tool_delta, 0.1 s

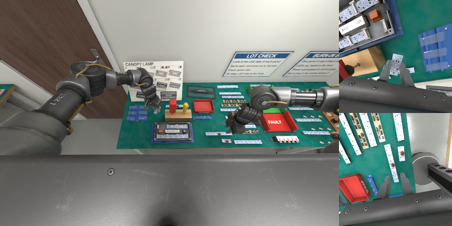R 350 641 241, 0 100 0, 1 0 -100, 27. L -91 703 412, 15 99 -8, -84 17 51, 24. Base. Camera 782, 0 88 48, 100 0 0

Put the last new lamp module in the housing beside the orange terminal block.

R500500500 L506489459500502509494 B500500500
